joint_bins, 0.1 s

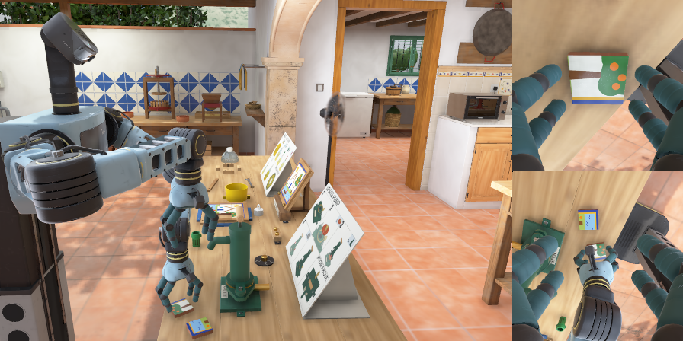R joints 102 61 -95 127 -83 91 43, 380 -198 302, 0 0 -100, -92 -38 0, 67, tips 19 -42 131, 19 42 131, -19 41 131, -19 -42 131. L joints 58 5 -101 88 -122 77 -58, 327 -61 33, 0 1 -100, -85 -53 -1, 62, tips 18 40 131, 19 -39 131, -19 -39 131, -19 39 131. Torso joints 799. Base. Camera 476 -1021 706, 6 96 -29, 100 -6 1

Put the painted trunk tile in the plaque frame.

128 128 128 128 128 128 128 154 128 128 128 128 128 128 128 128 128 128 128 128 127 127 127 125 127 126 127 145 128 128 128 128 128 128 128 128 128 128 128 128 128 128 128 128
